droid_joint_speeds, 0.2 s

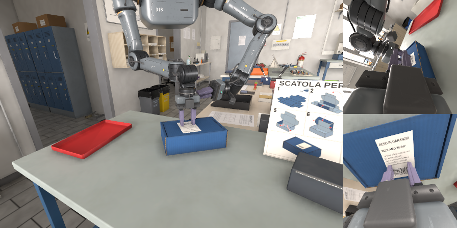R joints 6 -5 -31 80 19 -87 17, 417 -38 91, 0 0 -100, -8 -100 0, 40. L joints 49 41 -126 86 39 34 -15, 339 50 190, 14 -99 -9, -38 3 -92, 13. Torso joints 637. Base. Camera 1045 -255 377, -91 21 -35, 24 97 -4

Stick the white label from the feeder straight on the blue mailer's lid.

[-0.01, 0.00, 0.00, -0.01, 0.00, 0.02, 0.00, 0.57, 0.00, 0.00, 0.00, 0.01, 0.00, 0.00, 0.00, 0.86, -0.001, 0.000, 0.000, 0.00]
